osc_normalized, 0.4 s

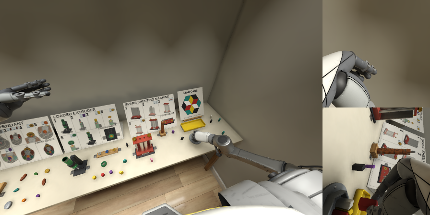R 501 -426 100, 69 -33 -65, 44 90 0, 2, tips 16 38 134, 17 63 135, 7 49 68, -11 46 61. L 598 288 587, 44 -90 -1, -89 -44 12, 104, tips 9 10 133, 25 -112 135, 7 -113 135, -11 -113 131. Base. Camera 133 -26 800, 71 -23 -67, -30 -95 0

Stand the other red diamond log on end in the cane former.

[-0.005, -0.037, -0.031, 0.002, -0.004, 0.179, 1.00, 0.000, -0.006, 0.003, 0.000, 0.000, 0.000, 0.000, 0.000, 0.000, 0.000, 0.000, 0.000, 0.000, 0.000, 0.000, 0.000, 0.000, 0.000, -1.00, 0.000, 0.000, 0.000, 0.000, 0.000, 0.000, 0.000, 0.000, 0.000, 0.000, 0.000, 0.000, 0.000, 0.000, 0.000]
